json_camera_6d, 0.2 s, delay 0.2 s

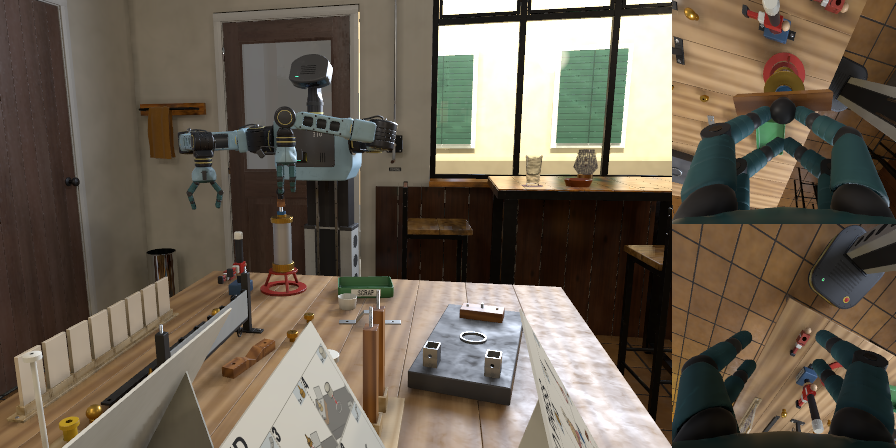R -460 -69 1846, 1 98 18, 96 -6 27, 66, tips 19 -41 131, 19 41 131, -19 41 131, -19 -41 131. L -153 -108 1634, 1 98 18, -5 -18 98, 20, tips 19 17 130, 19 -19 131, -19 -5 127, -19 5 127. Base. Camera 514, -1 -98 -18
{"right": {"position": [-0.460, -0.069, 1.846], "rotation": [-0.277, -0.168, 0.946, 0.961, -0.063, 0.270], "gripper": 0.066, "thumb": [0.019, -0.041, 0.131], "index": [0.019, 0.041, 0.131], "middle": [-0.019, 0.041, 0.131], "ring": [-0.019, -0.041, 0.131]}, "left": {"position": [-0.153, -0.108, 1.634], "rotation": [-0.999, 0.015, -0.046, -0.048, -0.179, 0.983], "gripper": 0.020, "thumb": [0.019, 0.017, 0.130], "index": [0.019, -0.019, 0.131], "middle": [-0.019, -0.005, 0.127], "ring": [-0.019, 0.005, 0.127]}, "base": [0.000, 0.000, 0.000]}

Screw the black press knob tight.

{"right": {"position": [-0.460, -0.069, 1.846], "rotation": [-0.277, -0.168, 0.946, 0.961, -0.063, 0.270], "gripper": 0.066, "thumb": [0.019, -0.041, 0.131], "index": [0.019, 0.041, 0.131], "middle": [-0.019, 0.041, 0.131], "ring": [-0.019, -0.041, 0.131]}, "left": {"position": [-0.162, -0.102, 1.616], "rotation": [-0.526, -0.154, 0.837, 0.851, -0.109, 0.514], "gripper": 0.005, "thumb": [0.019, 0.002, 0.125], "index": [0.019, 0.003, 0.122], "middle": [-0.019, 0.005, 0.122], "ring": [-0.019, -0.005, 0.122]}, "base": [0.000, 0.000, 0.000]}
